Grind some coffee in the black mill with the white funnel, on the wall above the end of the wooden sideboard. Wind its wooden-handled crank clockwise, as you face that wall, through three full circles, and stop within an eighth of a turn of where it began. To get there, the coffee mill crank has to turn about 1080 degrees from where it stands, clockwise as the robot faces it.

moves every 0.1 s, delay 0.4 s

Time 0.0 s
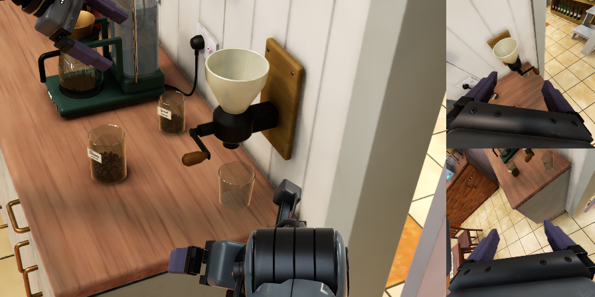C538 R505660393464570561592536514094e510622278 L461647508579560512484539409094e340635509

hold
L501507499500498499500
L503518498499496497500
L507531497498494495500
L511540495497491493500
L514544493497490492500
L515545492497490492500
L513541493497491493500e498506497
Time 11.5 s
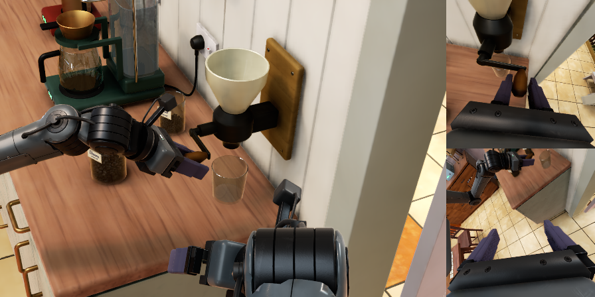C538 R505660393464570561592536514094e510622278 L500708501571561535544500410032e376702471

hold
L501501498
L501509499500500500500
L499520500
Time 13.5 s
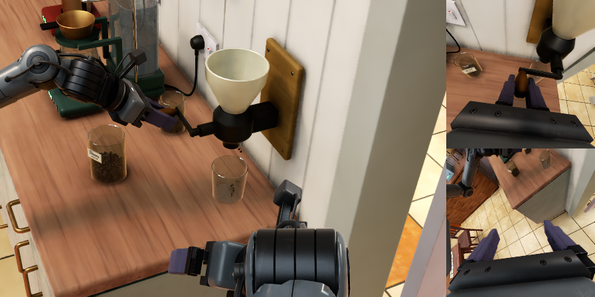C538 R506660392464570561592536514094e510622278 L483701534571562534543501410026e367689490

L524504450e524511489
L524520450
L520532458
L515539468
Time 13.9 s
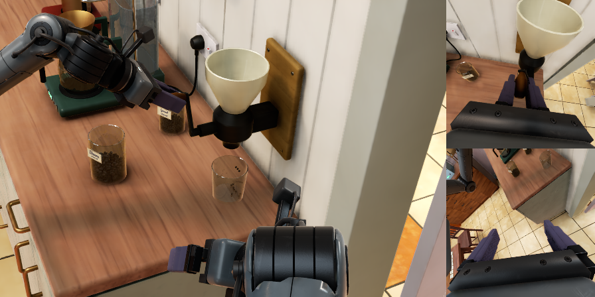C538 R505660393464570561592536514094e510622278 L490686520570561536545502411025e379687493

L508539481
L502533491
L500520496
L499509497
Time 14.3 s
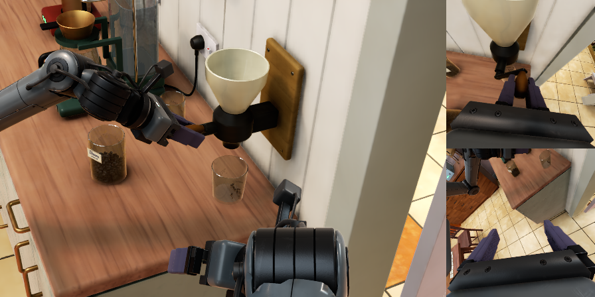C538 R505660393464570561592536514094e510622278 L498696504570562536544501410026e382692488

hold
L499503497
hold
hold
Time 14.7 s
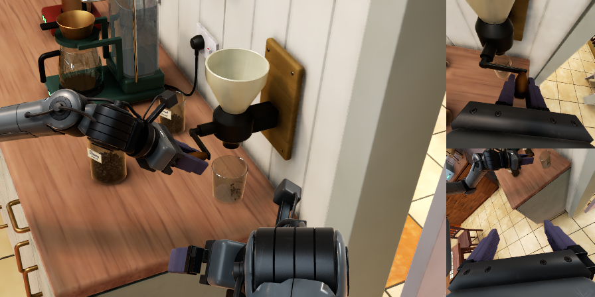C538 R506660393464570561592536514094e510622278 L500707501570561536544501410026e374690490

L499514498e495501498
L498527500
L493536509
L489540519
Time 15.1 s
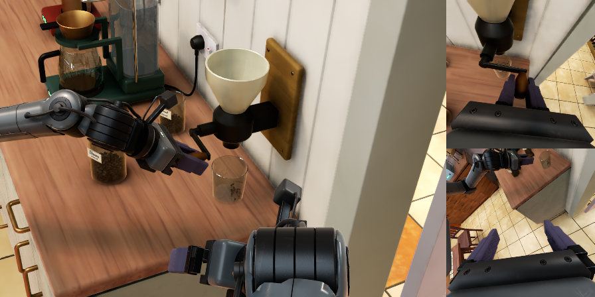C538 R506660393464570561592536514094e510622278 L500707501570561536544501410025e374690490

L483536530
L480526538e481491505
L477513544
L476501546
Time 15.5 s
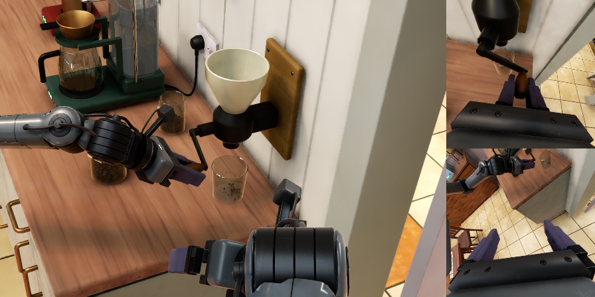C538 R506660393464570561592536514094e510622278 L498720506571561535544501410026e369688491

L477486545
L479473541
L484461532
L489453523e496477516
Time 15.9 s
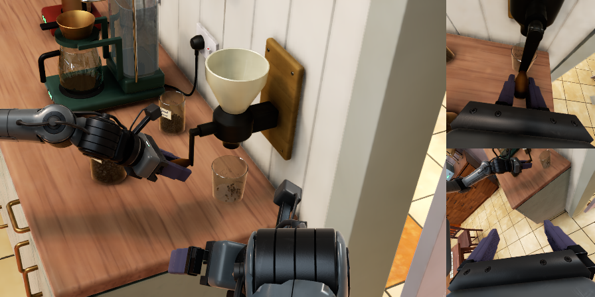C538 R506660392464570561592536514094e510622277 L490726521571561535544501410026e363684493

L496448509e502482513
L503447496
L510452482
L515459470
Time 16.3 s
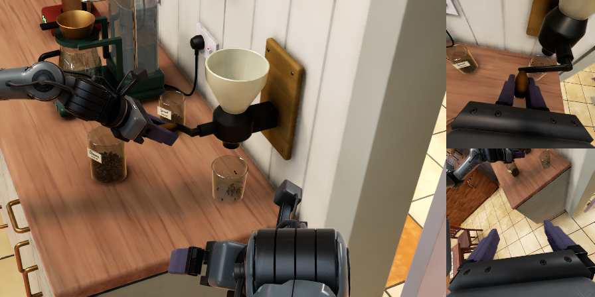C538 R506660392464570561592536514094e510622277 L483710535571562534543500410026e357672502

L520473459
L523489452
L524509449
L522524452
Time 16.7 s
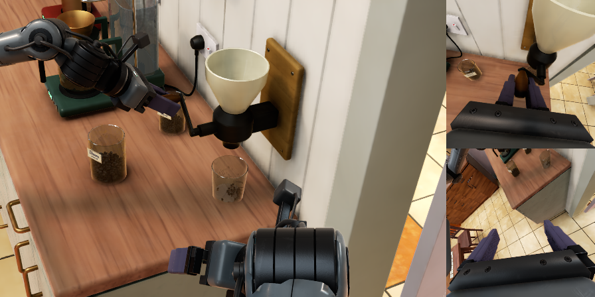C538 R505660393464570561592536514094e510622278 L486691527570562535544501410026e364668507

L518536461
L513544472
L506549485
L500550497e483503496
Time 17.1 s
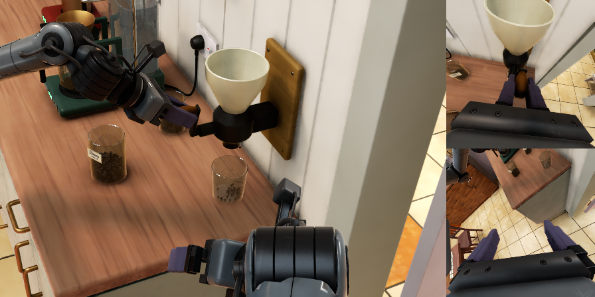C538 R506660393464570561592536514094e510622278 L496692508570562536544501410026e377676503

L493548509e482500498
L488545520
L483537530
L480527537
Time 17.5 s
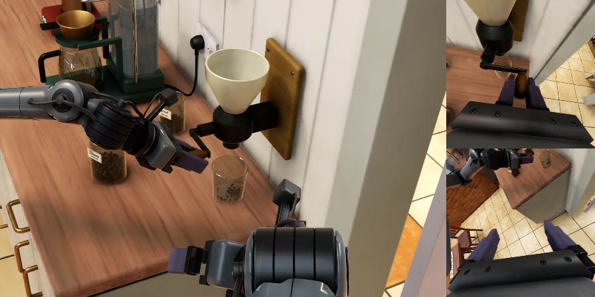C538 R505660393464570561592536514094e510622278 L500711502570562536544501410026e373680500

L477513543
L476501546
L477486545
L479473541
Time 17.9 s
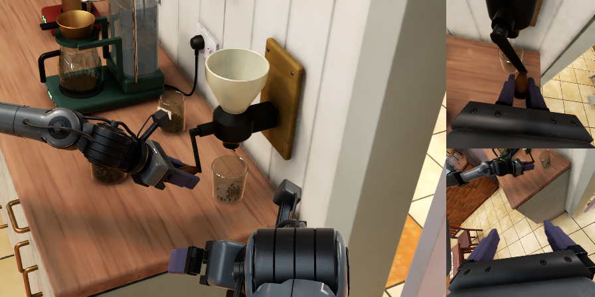C538 R506660393464570561592536514094e510622277 L494726514571561535544501410026e366676501

L484461533
L489453523
L496448509
L502447496
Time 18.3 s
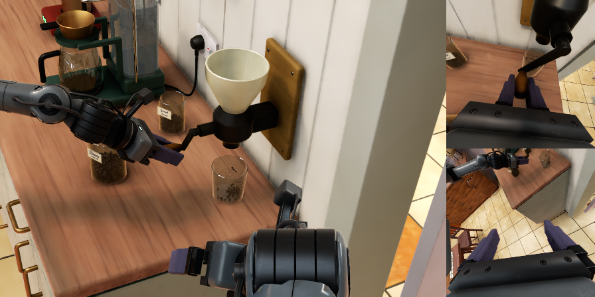C538 R506660392464570561592536514094e510622277 L485720531571561535544501410026e359665507

L510451481
L515460470
L520473459
L523489452
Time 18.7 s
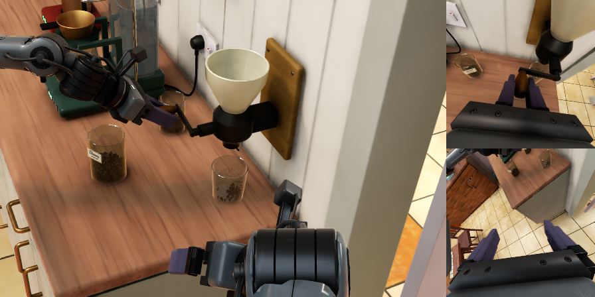C538 R506659392464570561592536514094e510622277 L484699533570562535544501410026e358654512

L524509449
L523524452
L518536462
L513543472
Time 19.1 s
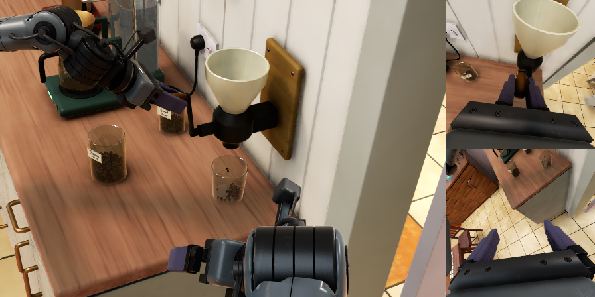C538 R505660393464570561592536514094e510622278 L491687518570562536545502411026e369660512

L506540484
L501531493
L500518497
hold
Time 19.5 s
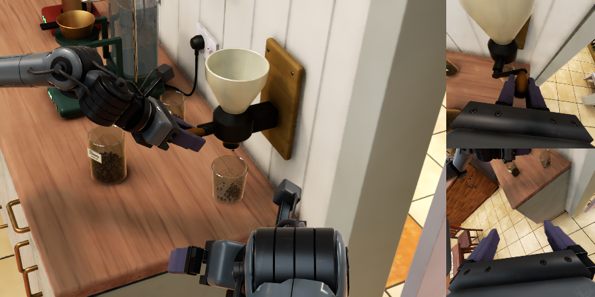C538 R505660393464570561592536514094e510622278 L499698503570562536544501410026e377669508

hold
L499503497
hold
L499503497499500500535
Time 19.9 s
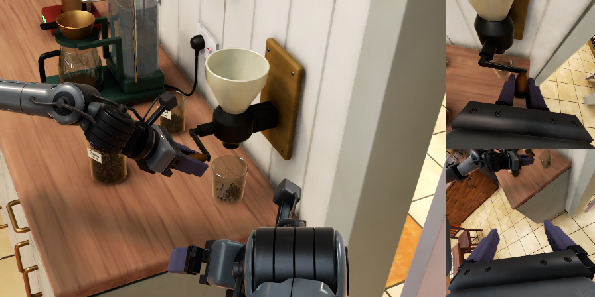C538 R505660393464570561592536514094e510622278 L500708501570561536544501410026e375672506

hold
hold
hold
hold
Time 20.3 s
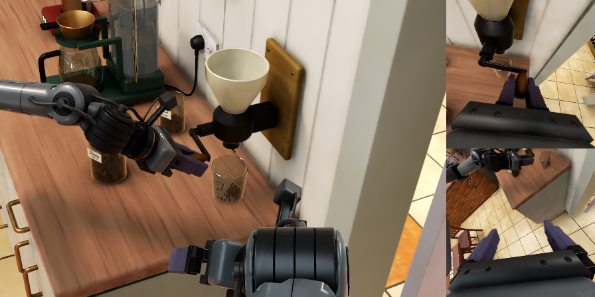C538 R506660393464570561592536514094e510622278 L500708501570561536544501410025e375672506

hold
hold
hold
L497499499500500500534
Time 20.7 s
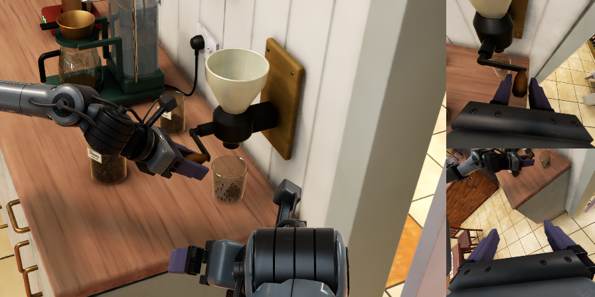C538 R505660393464570561592536514094e510622278 L499709501570562535544501410044e375672506

L488494495
L477488489
L466484484e476487505
L461482482e473483505
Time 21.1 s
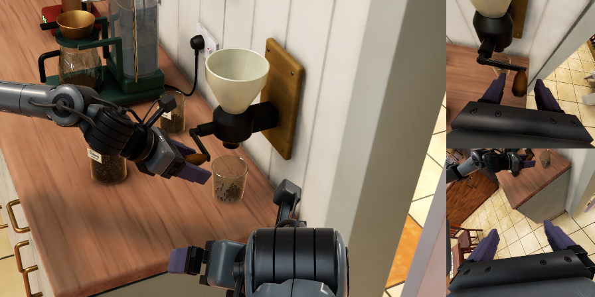C538 R506660393464570561592536514094e510622278 L499709500571562535544500410075e375672506

L466484485e478483505
L477488489
L489494495
hold
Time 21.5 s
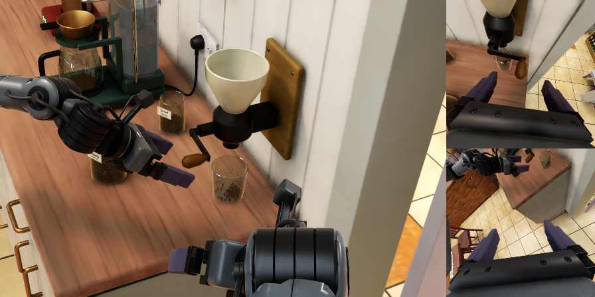C538 R505660393464570561592536514094e510622278 L485702494571561535544500410094e365666508

hold
hold
hold
hold
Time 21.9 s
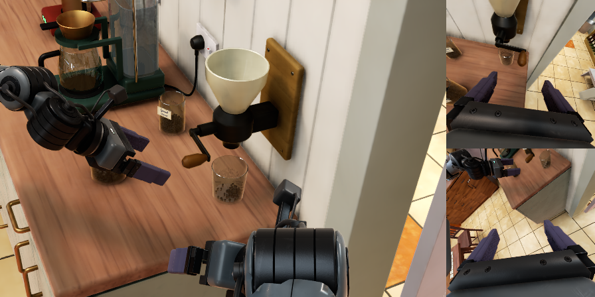C538 R505660393464570561592536514094e510622278 L479699491571561535544500410094e361663509

hold
hold
hold
hold
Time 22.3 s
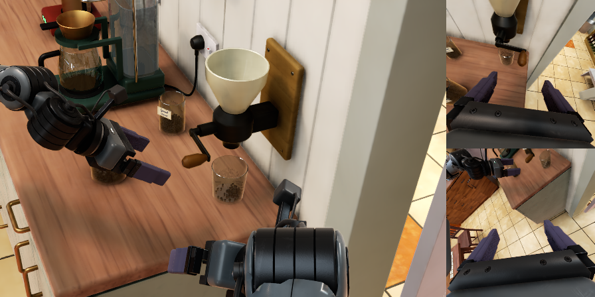C538 R505660393464570561592536514094e510622278 L479699491571562535544500410094e361663509

hold
hold
hold
hold
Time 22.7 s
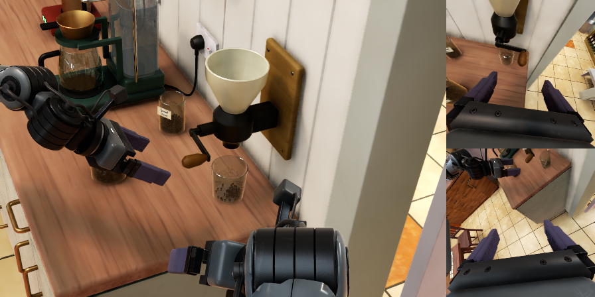C538 R505660393464570561592536514094e510622278 L479699491571562535544500410094e361663509

done
